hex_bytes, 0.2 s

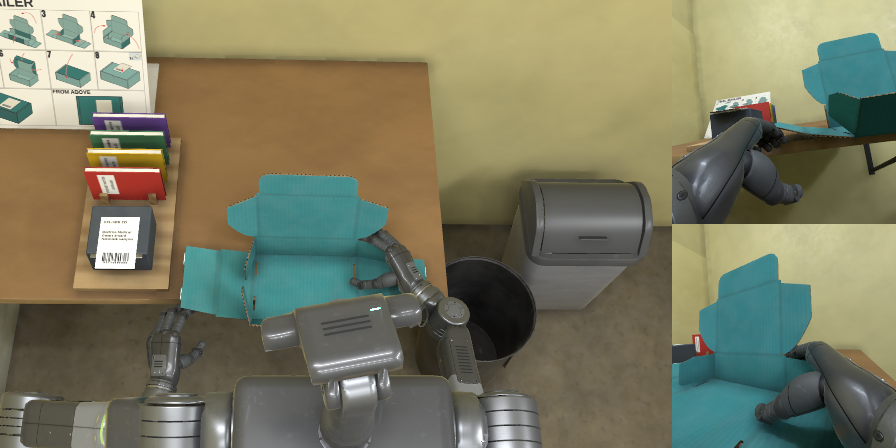R 131 1591 808, -82 48 32, -3 -59 81, 76, tips 31 5 124, 21 97 125, 4 97 125, -12 97 122, -28 96 106. L -200 1640 671, 40 53 75, 27 71 -65, 66, tips 15 -6 124, 21 -86 125, 4 -88 125, -12 -88 122, -27 -90 109. Base. Camera 2420, 5 87 49, 100 -5 0

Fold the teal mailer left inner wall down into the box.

80080080080080080007980080080080080080080080080080080080080080080097F7097527B587A7484EF8127FD800800800800800800800800800800800800800800800800
